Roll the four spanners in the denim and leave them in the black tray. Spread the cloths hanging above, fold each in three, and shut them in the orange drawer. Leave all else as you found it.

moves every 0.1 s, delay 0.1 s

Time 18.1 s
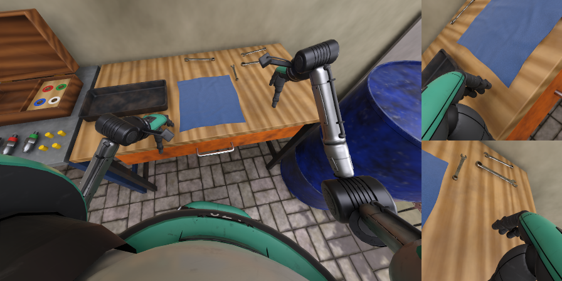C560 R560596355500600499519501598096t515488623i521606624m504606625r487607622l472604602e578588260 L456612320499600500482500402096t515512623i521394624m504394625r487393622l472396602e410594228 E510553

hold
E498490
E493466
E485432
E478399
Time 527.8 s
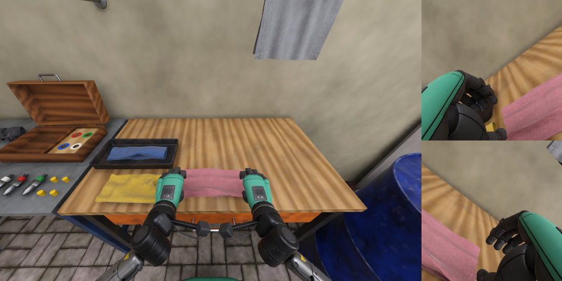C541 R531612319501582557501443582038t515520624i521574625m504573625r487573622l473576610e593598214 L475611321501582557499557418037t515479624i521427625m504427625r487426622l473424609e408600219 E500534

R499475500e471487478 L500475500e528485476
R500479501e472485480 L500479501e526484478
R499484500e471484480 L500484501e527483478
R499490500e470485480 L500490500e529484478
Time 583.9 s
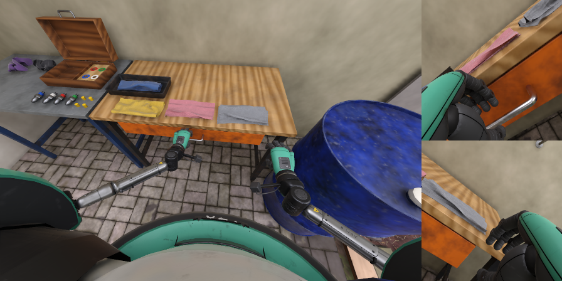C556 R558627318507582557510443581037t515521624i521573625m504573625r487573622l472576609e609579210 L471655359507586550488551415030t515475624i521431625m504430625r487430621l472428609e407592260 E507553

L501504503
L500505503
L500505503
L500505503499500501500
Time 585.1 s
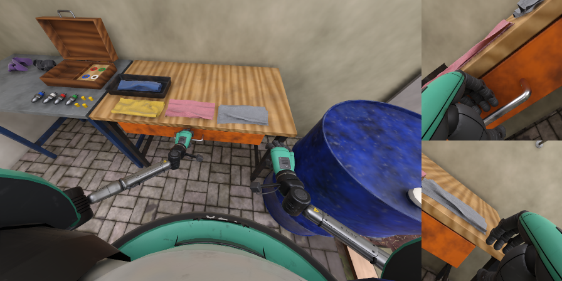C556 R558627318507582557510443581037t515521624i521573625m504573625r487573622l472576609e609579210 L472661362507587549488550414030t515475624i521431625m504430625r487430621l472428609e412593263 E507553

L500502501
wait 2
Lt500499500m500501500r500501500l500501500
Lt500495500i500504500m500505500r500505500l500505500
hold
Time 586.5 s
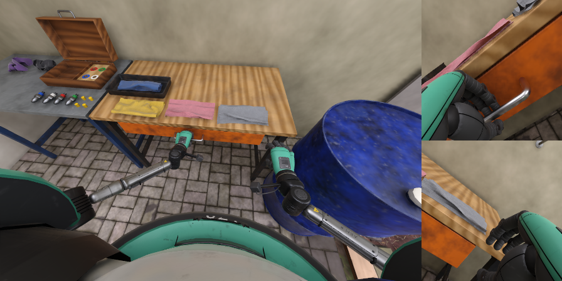C556 R558627318507582557510443581037t515521624i521573625m504573625r487573622l472576609e609579210 L472662363506587549488550414008t515465624i521441625m504443626r487442622l472443610e413594263 E507553

Lt500496500i500501500l500501500
Lt500498499i500502499m500502499r500501499l500502499
Lt501485494i499509496m501506498r500503499
Lt503474488i499515494m501510496r500504499l501503499
Lt504469484i499518492m501510495r500504498
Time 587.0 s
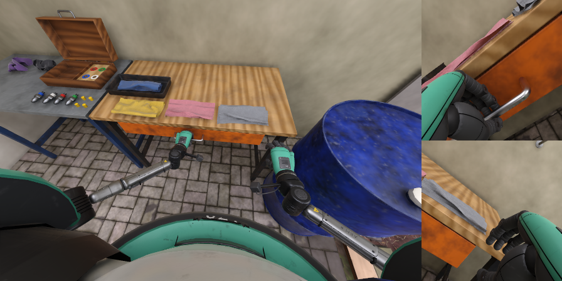C556 R558627318507582557510443581037t515521624i521573625m504573625r487573622l472576609e609579210 L472662363506587549488550414004t515462624i521443625m504443625r488441622l472446609e413594263 E507553

Lt504471485m500509496r500504498
Li498516493
Ll501504499
Lt503472486
hold
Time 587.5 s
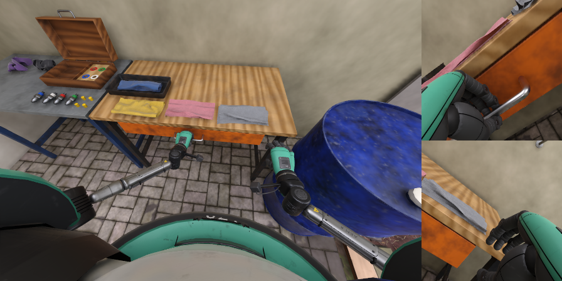C556 R558627318507582557510443581037t515521624i521573625m504573625r487573622l472576609e609579210 L472662363506587549487550414000t516460623i522445625m504445625r487442621l472446610e413594263 E507553

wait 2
L500498497
L500498494
L500498491
L499498487
L499498482
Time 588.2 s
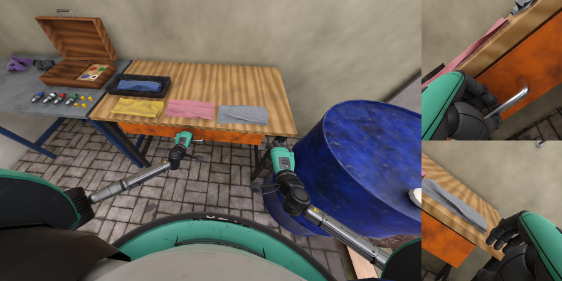C556 R558627318507582557510443581037t515521624i521573625m504573625r487573622l472576609e609579209 L472662361506587550487550414000t516460623i522444625m504445626r487442621l472445610e412594262 E507553

L498498479
L498498476
L498498475
L497498473
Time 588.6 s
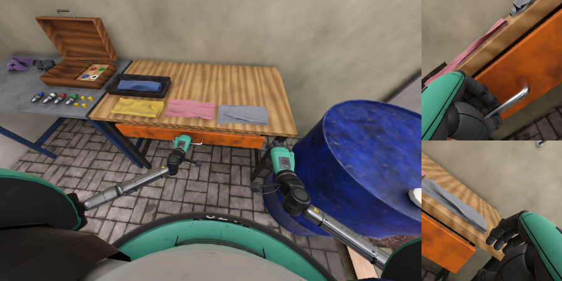C556 R558627318507582557510443581037t515521624i521573625m504573625r487573622l472576609e608579210 L471662355506587550487550414000t516460623i522444625m504445626r487441621l472445610e410593259 E507553

L497498471
L497498470
L496498469
L496498470
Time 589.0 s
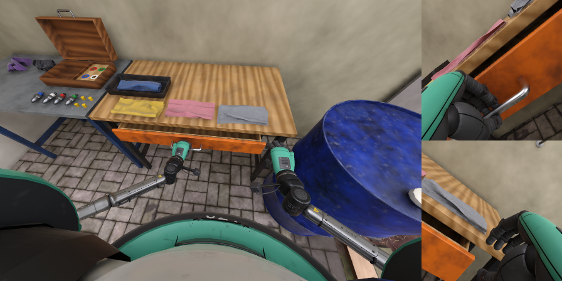C556 R558627318507582557510443581037t515521624i521573625m504573625r487573622l472576609e608579210 L469662346506587550487550414000t516459623i523444625m504445626r487441621l472445610e406593253 E507553

L496498470
L496498470
L496497471
L496497473
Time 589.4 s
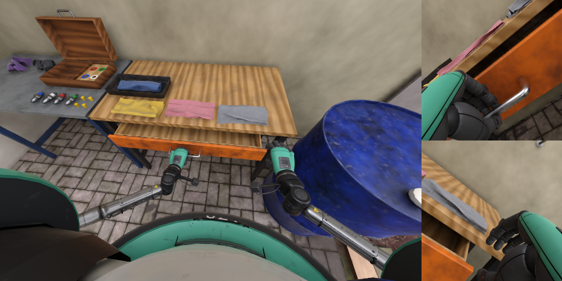C556 R558627318507582557510443581037t515521624i521573625m504573625r487573622l472576609e608579210 L468662336506587550487550414000t516460623i523444625m504445626r487441621l473445610e402591247 E507553

L497497478
L498498485
hold
hold
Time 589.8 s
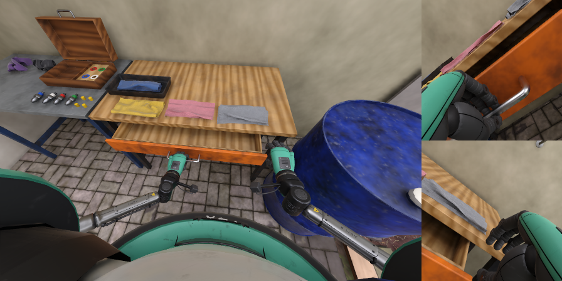C556 R558627318507582557510443581037t515521624i521573625m504573625r487573622l472576609e608579210 L467662330506587550487550414000t516460623i523444625m504445626r487441621l473445610e400590244 E507553

hold
L498497493
L498497491
L498497489
L498497488
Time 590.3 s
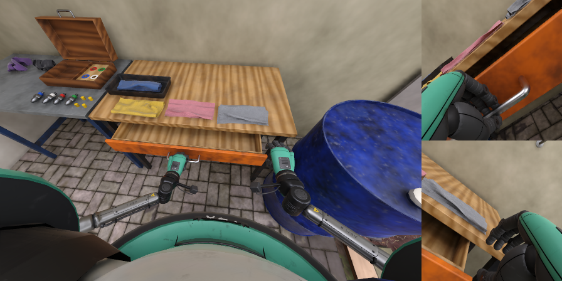C556 R558627318507582557510443581037t515521624i521573625m504573625r487573622l472576609e608579210 L467662329506587549487550414000t516460623i523444625m504445626r487441621l473445610e399590243 E507553

L498497488
L498497488
L498497488
L498497488
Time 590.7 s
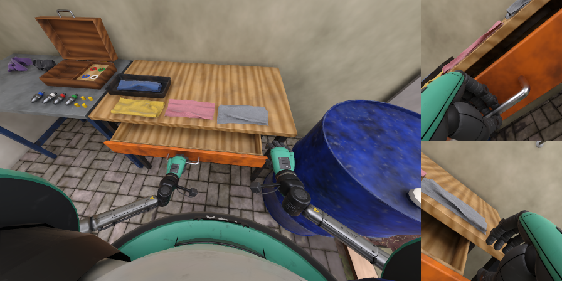C556 R558627318507582557510443581037t515521624i521573625m504573625r487573622l472576609e608579210 L467662327506587549487550414000t516460623i523444625m504445626r487441621l473445610e399589242 E507553

L498497488
L498497488
L498497488
L498497488
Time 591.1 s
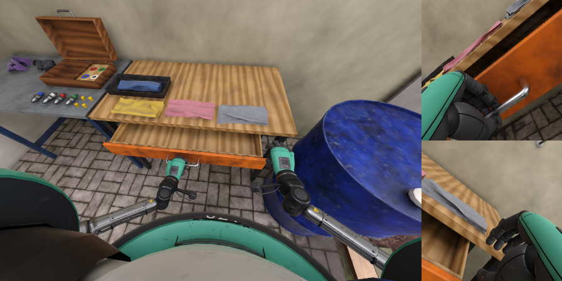C556 R558627318507582557510443581037t515521624i521573625m504573625r487573622l472576609e608579210 L467662324506587549487550414000t516460623i523444625m504445626r487441621l473445610e398589241 E507553

L498497488
L498497488
L498497488
L498497489
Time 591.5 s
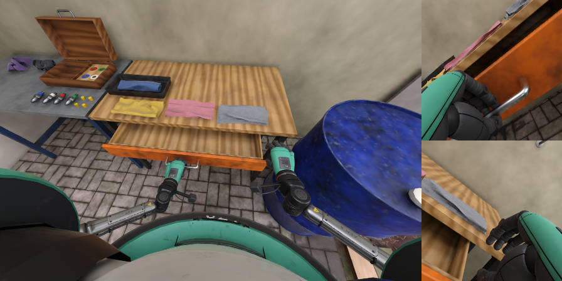C556 R558627318507582557510443581037t515521624i521573625m504573625r487573622l472576609e608579210 L466662322506587549487550414000t516460623i523444625m504445626r487441621l473445610e397588240 E507553

L498497489
L497497488
L497497487
L497497488
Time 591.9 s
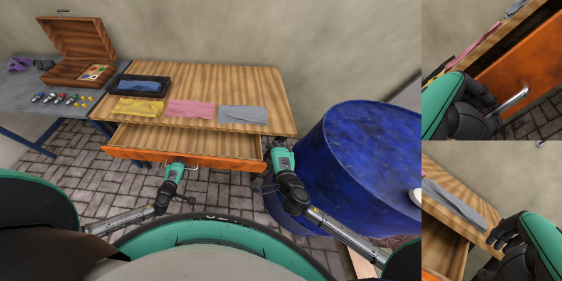C556 R558627318507582557510443581037t515521624i521573625m504573625r487573622l472576609e608579210 L466662319506587549487550414000t516460623i523444625m504445626r487441621l473445610e397587239 E507553

L498497489
L498497489
L498497488
L497497487
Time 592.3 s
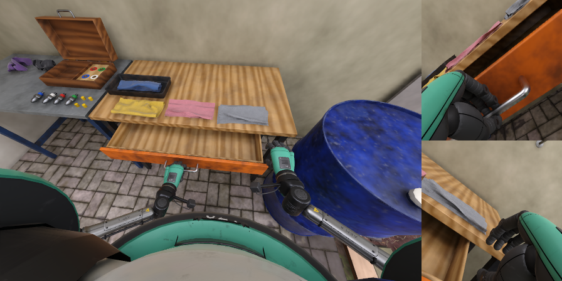C556 R558627318507582557510443581037t515521624i521573625m504573625r487573622l472576609e608579210 L466662317506587549487550414000t516460623i523444625m504445626r487441621l473445610e396587238 E507553

L497497487
L497497488
L497497489
L497497489
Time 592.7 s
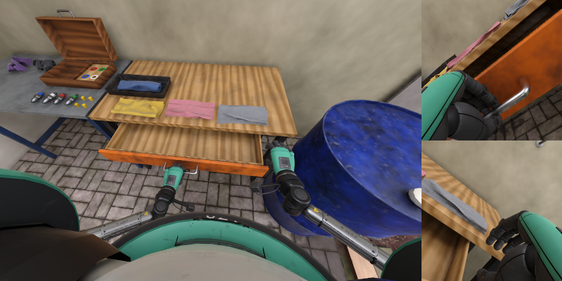C556 R558627318507582557510443581037t515521624i521573625m504573625r487573622l472576609e608579210 L465662315506587549487550414000t516460623i523444625m504445626r487441621l473445610e395586236 E507553

L497497488
L497497488
L497497488
L497497488
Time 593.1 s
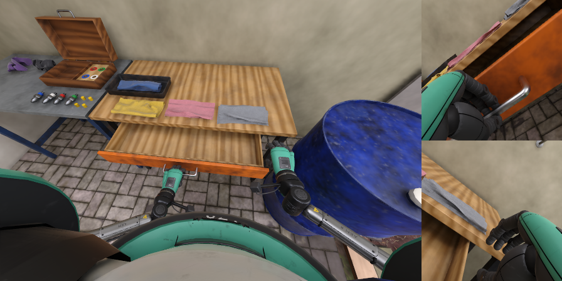C556 R558627318507582557510443581037t515521624i521573625m504573625r487573622l472576609e608579210 L465662312506587549487550414000t516460623i523444625m504445626r487441621l473445610e395586235 E507553

L497497488
L497497488
L497497488
L497497488
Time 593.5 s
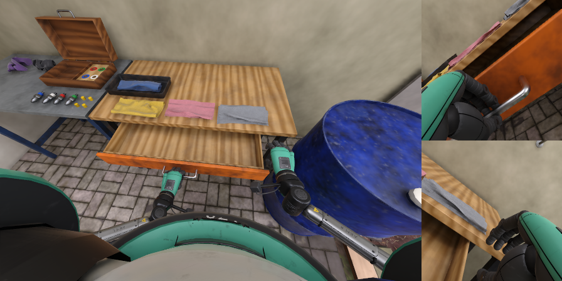C556 R558627318507582557510443581037t515521624i521573625m504573625r487573622l472576609e608579210 L465662310506587549487550414000t516460623i523444625m504445626r487441621l473445610e394585234 E507553

L497497488
L497497488
L497497488
L497497488
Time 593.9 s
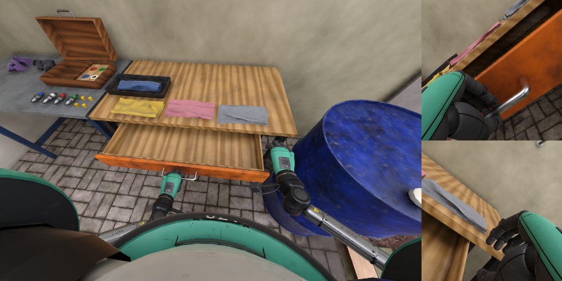C556 R558627318507582557510443581037t515521624i521573625m504573625r487573622l472576609e608579210 L464662307506587550487550414000t516460623i523444625m504445626r487441621l473445610e394584233 E507553

L497497488
L497497488
L497497488
L497497488
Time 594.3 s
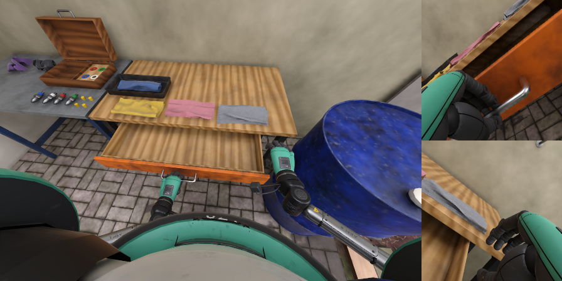C556 R558627318507582557510443581037t515521624i521573625m504573625r487573622l472576609e608579210 L464662305506587549487550414000t516460623i523444625m504445626r487441621l473445610e393584232 E507553

L497497488
L497497488
L497497488
L497497488
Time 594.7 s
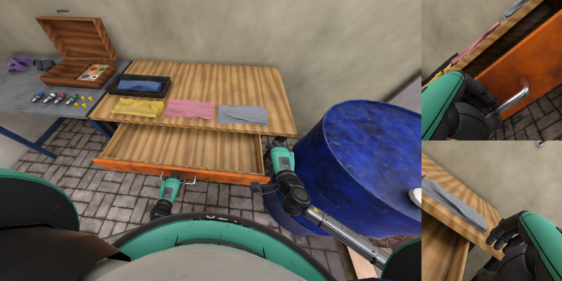C556 R558627318507582557510443581037t515521624i521573625m504573625r487573622l472576609e608579210 L464662302506587550487550414000t516460623i523444625m504445626r487441621l473445610e393583231 E507553

L497497488
L497497488
L497497488
L497497488
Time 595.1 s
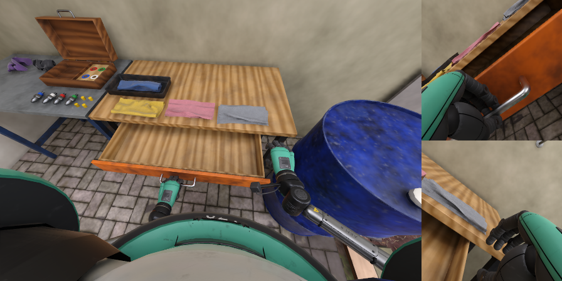C556 R558627318507582557510443581037t515521624i521573625m504573625r487573622l472576609e608579210 L463662300506587550487550414000t516460623i523444625m504445626r487441621l473445610e392583231 E507553

L497497488
L497497488
L497497488
L497497488
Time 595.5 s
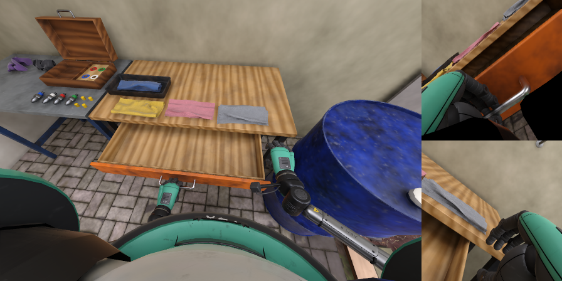C556 R558627318507582557510443581037t515521624i521573625m504573625r487573622l472576609e608579210 L463662297506587550487550414000t516460623i523444625m504445626r487441621l473445610e392582230 E507553

L497497490
L497497492
hold
hold
L500499499500500500500
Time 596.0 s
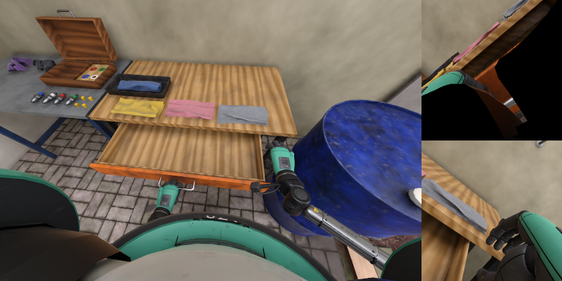C556 R558627318507582557510443581037t515521624i521573625m504573625r487573622l472576609e608579210 L463662296506587550487550414000t516460623i523444625m504445626r487441621l473445610e392582229 E507553

hold
L499499498
hold
hold
